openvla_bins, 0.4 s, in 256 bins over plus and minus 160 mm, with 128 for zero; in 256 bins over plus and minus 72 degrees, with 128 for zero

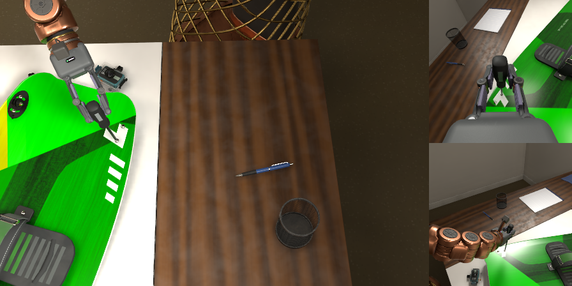R -236 -63 1010, 42 91 8, -90 42 -10, 27. Camera 1082, -1 -46 -89

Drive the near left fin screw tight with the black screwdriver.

130 129 128 128 128 128 3
